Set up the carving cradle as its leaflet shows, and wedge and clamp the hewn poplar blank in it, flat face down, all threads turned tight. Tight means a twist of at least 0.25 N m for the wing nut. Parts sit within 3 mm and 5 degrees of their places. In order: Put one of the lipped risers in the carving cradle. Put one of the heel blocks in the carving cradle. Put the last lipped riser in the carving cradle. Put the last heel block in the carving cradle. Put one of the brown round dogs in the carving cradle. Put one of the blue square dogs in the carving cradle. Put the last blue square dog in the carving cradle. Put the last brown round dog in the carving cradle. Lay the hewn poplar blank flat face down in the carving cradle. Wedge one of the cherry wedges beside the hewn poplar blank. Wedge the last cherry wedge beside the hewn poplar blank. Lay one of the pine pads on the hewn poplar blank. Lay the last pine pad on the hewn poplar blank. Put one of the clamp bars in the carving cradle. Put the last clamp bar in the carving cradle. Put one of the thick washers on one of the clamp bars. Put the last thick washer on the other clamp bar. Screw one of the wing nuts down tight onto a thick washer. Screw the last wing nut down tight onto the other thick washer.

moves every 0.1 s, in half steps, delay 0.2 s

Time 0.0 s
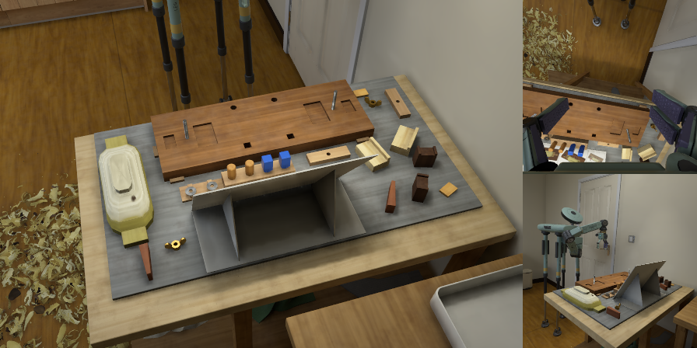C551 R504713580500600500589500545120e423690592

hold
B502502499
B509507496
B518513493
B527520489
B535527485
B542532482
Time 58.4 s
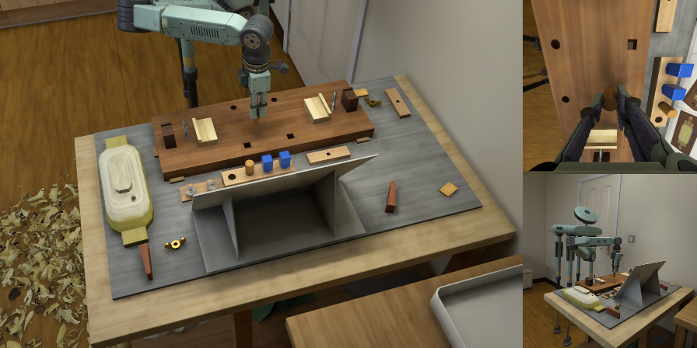C551 R499750507499600499527499404022e417700543

R540506600
R532518582e517504480
R523528555e515530468
R512526529e508532473
R504514509
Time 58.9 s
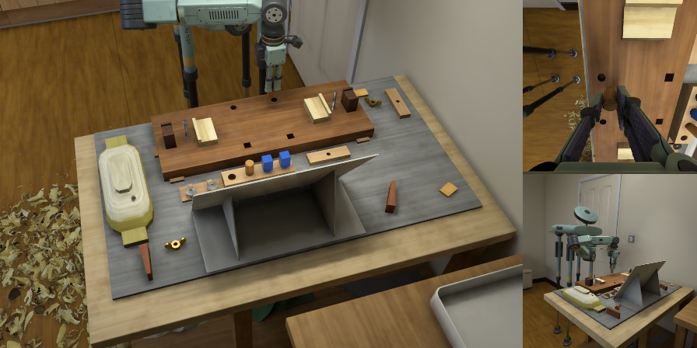C551 R509751534499600499527499404022e420699540

R501504502
hold
hold
R500500500
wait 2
R502502499
R503506501
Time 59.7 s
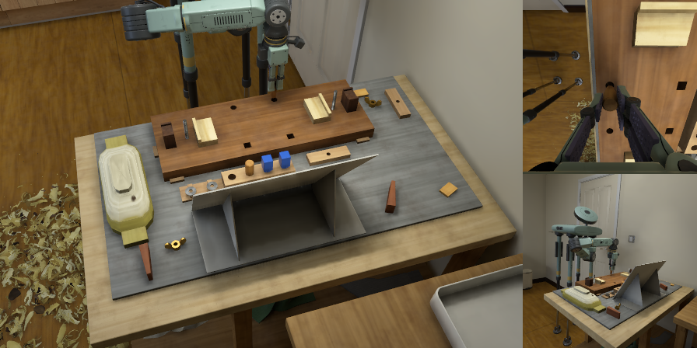C551 R511754538500600500527500404022e421703537

R505510502
R505512502
R503512501
R501510502
R500510500
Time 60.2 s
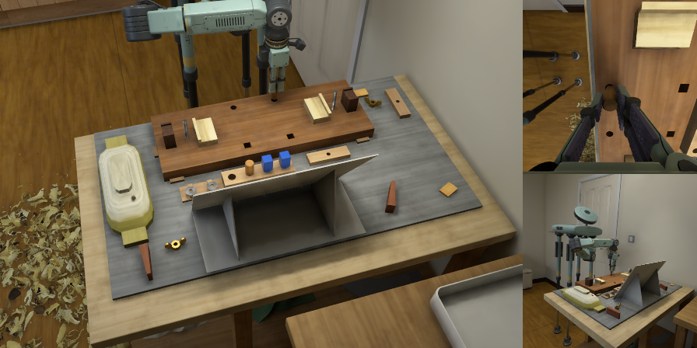C551 R512757538500600500527500404022e422703536

R500512500
R500512500
R500510500
R500510500
R500512500
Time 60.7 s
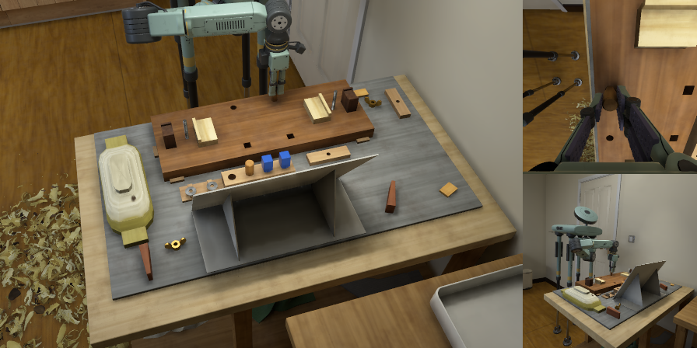C551 R512759538500600500527500404022e422704536

R500512500
R502510499
R500510500
R500512500
R500512500
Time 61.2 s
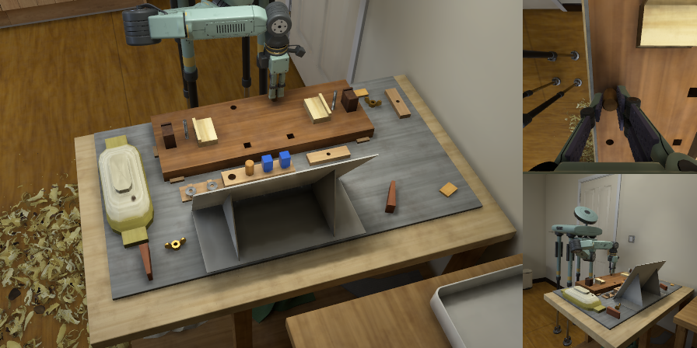C551 R512762538500600500527500404022e422705535

R500512500
R500508500
R500504500
hold
hold
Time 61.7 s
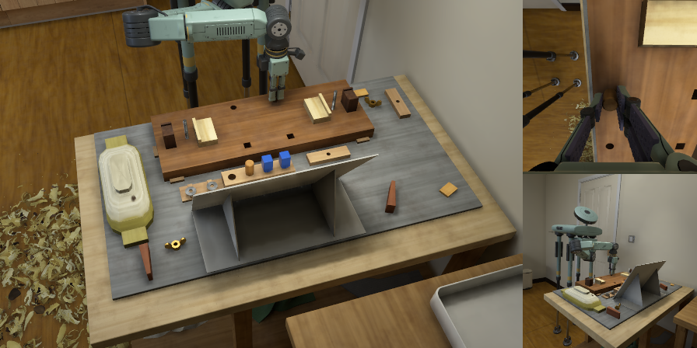C551 R512764538500600500527500404022e421706535

R500500500
hold
hold
hold
R500500500500500500510
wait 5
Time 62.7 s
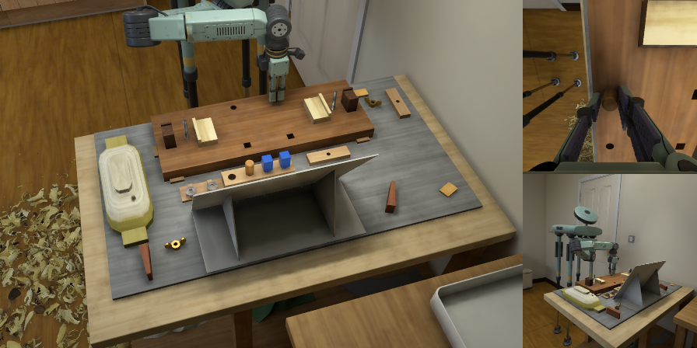C551 R512764538500600500527500404032e421706535

R500494500
R500480500
R500466494
R501460482
R504462459502502499514
R507468430
